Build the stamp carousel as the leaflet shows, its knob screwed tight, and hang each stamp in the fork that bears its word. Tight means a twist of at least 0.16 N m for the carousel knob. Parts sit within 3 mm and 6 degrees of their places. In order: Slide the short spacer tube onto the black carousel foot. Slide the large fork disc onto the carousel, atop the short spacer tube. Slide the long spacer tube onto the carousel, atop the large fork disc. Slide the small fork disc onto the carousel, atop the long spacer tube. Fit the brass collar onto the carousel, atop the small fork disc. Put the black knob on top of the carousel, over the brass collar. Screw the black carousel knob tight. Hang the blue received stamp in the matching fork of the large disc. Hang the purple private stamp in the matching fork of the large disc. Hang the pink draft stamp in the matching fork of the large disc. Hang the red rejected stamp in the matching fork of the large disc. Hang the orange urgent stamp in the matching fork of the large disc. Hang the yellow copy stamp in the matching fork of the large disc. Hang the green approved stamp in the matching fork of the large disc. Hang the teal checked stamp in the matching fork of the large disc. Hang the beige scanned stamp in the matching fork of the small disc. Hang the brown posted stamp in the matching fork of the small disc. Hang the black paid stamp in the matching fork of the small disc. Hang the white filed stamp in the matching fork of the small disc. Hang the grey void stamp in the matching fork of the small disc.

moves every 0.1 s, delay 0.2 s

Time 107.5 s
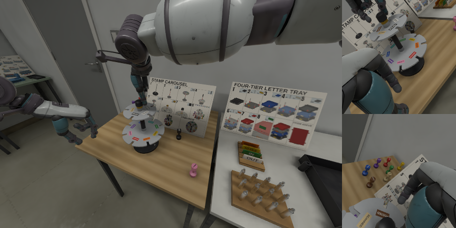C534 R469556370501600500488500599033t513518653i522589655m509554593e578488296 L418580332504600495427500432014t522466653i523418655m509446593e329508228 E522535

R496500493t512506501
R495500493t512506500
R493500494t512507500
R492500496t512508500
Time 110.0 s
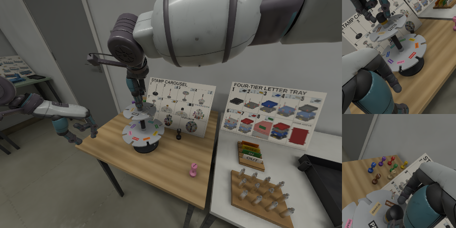C534 R468556362502600500485500599020t525531653i522589655m509554593e579487296 L418579332504600495427500432014t522466653i523418655m509446593e329508228 E522535

R494496501t508518494
Rt507514495
Rt506512496
Rt506510496
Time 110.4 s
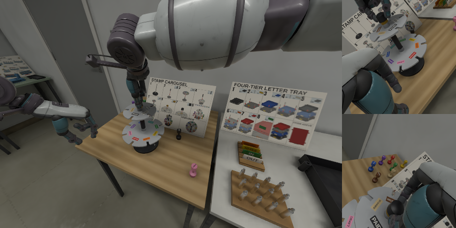C534 R468557360501600500486500599013t526538652i522589655m509554593e581490297 L418579332504600495427500432014t522466653i523418655m509446593e328508228 E522535

Rt505509497
Rt504507498
R496497503t503506498
R496496504499503501500t502507499
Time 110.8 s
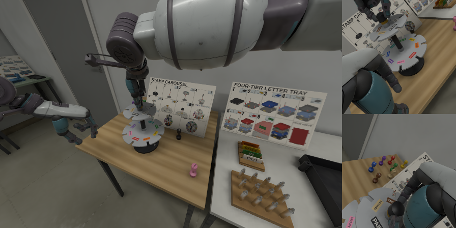C534 R468556360501600500486500599015t526537652i522589655m509554593e581490297 L418579332504600495427500432014t522466653i523418655m509446593e329508228 E522535

R496497503t497499501i500496500
Rt495497501i500495500
R499499502i501495500
Rt498499500i501495500
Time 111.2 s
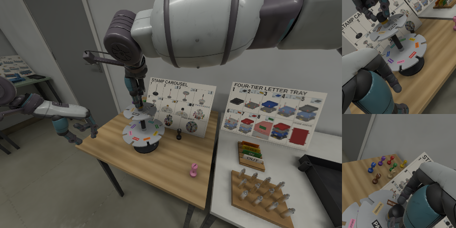C534 R466555361501600499488501599018t524533653i522587655m509554593e580490297 L418580332504600495427500432014t522466653i523418655m509446593e329508228 E522535

Ri501495500
Ri500495500
Ri500495500
Rt499506499i500495499
